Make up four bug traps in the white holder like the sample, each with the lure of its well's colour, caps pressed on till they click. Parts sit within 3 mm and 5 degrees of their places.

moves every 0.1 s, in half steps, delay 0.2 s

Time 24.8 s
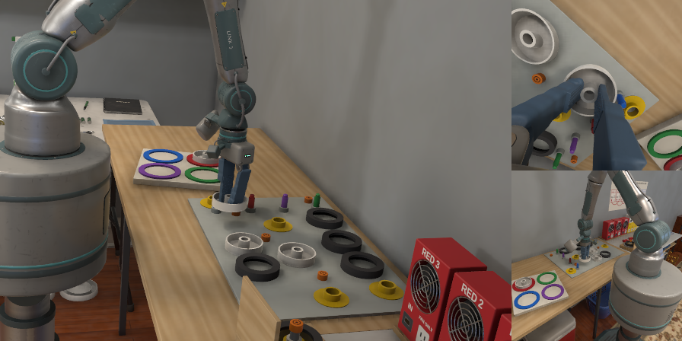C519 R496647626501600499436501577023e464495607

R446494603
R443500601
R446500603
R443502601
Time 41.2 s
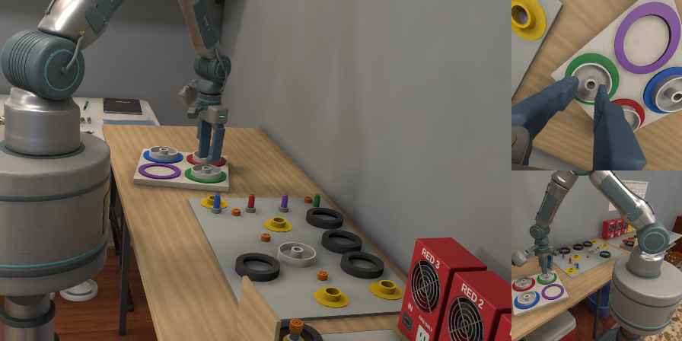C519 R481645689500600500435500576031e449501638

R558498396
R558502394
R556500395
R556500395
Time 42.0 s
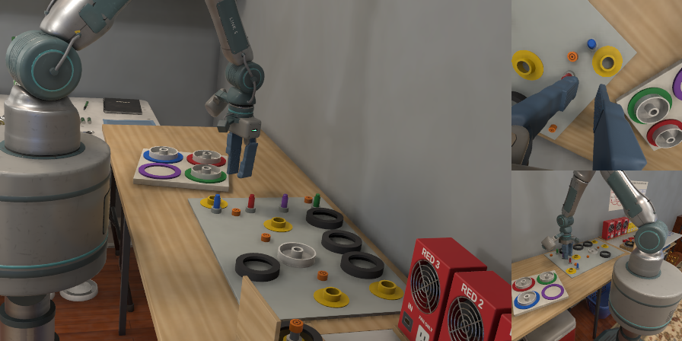C519 R504643649499600501435499576031e463498615

R556502395
R556502395
R558502394
R556502395
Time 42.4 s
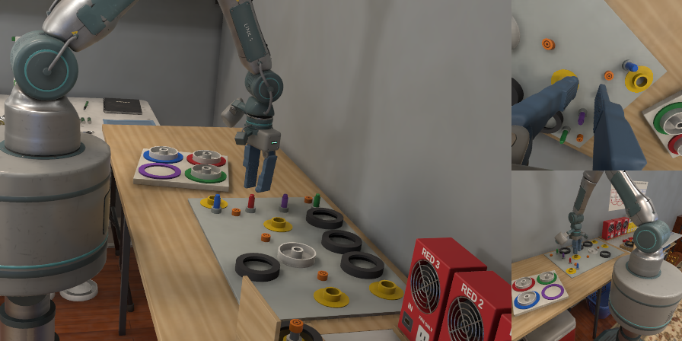C519 R515643628499600501435499576031e470499603

R558502394
R556504395
R556512397
R553524401
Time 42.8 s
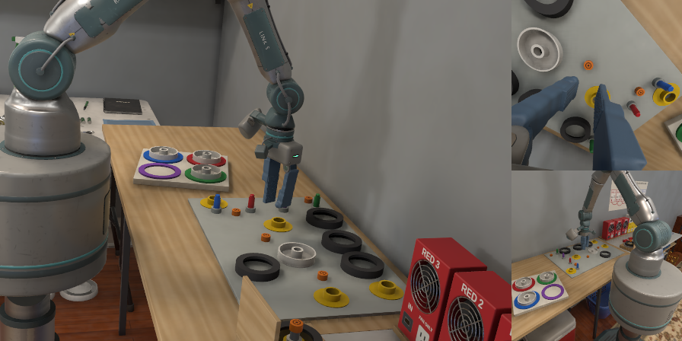C519 R527643608499600501435499576031e475502591

R543542420
R529556443
R514550471
R506534489
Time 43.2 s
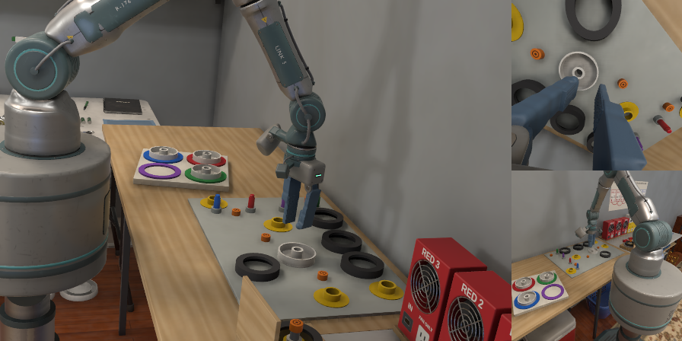C519 R537649590499600501435498576031e483510582

R500514498
hold
hold
hold
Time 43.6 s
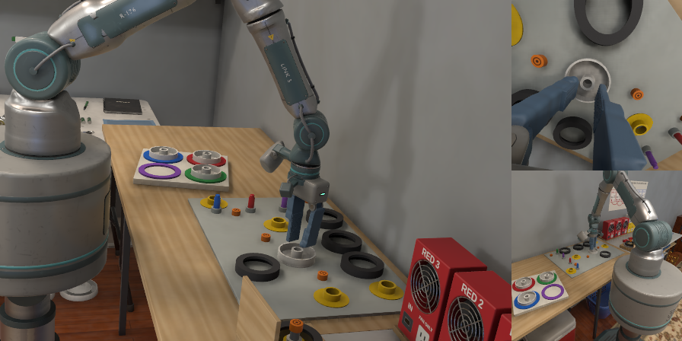C519 R538654588499600500435499576031e485513581

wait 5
R498512490
R495522487
R495528487500502500500
R498528492
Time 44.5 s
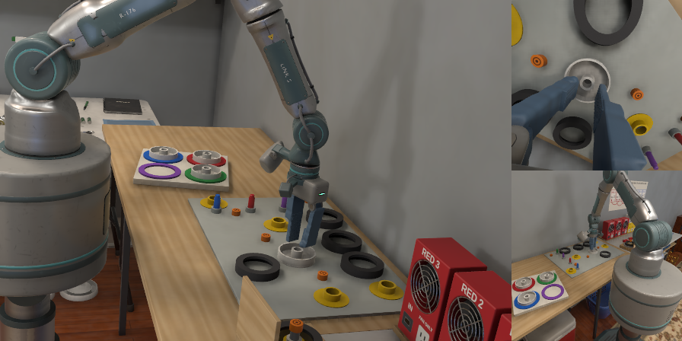C519 R538655588499600500435499576031e486514581

R499524496
R500520498
R500512498
R500508498
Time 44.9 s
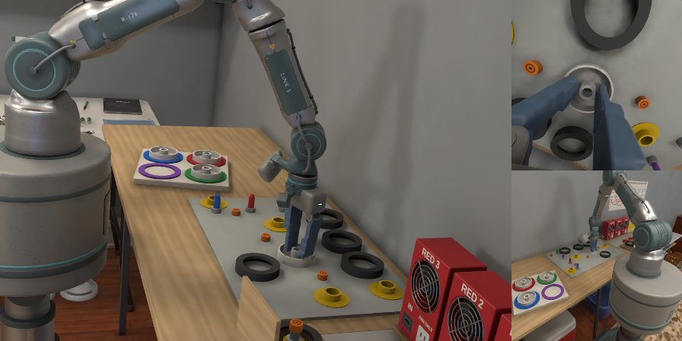C519 R538660587499600500436500577031e488517581

R500504498
R500504498500500500469
hold
hold
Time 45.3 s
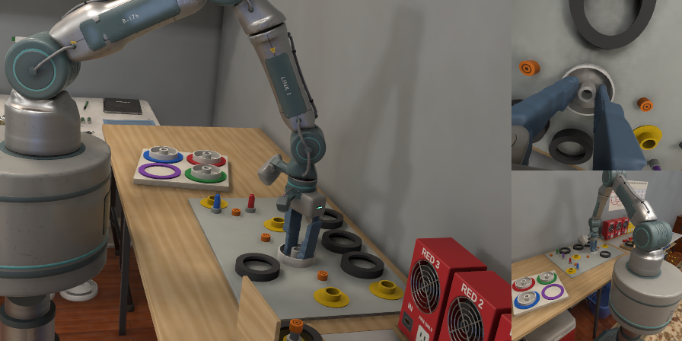C519 R538662587500600500436500577031e488518581

hold
hold
hold
R497478496
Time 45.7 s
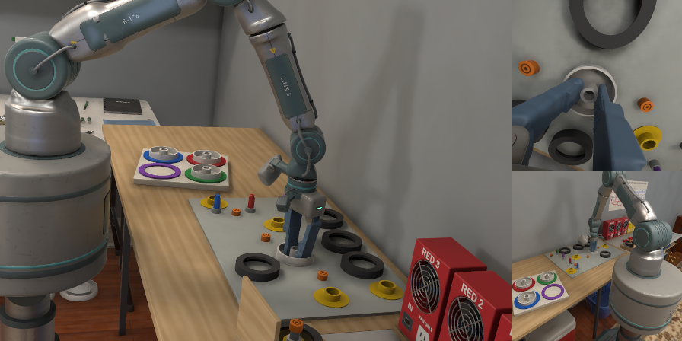C519 R538662587500600500436500577023e488518581

R496452499
R488430511
R473428528
R454444552
R435464572
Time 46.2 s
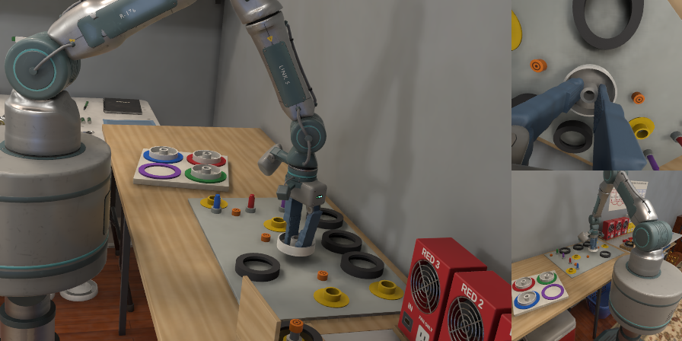C519 R536652588500600500436500577023e482508582

R425486583
R424494585
R424500585
R426500587
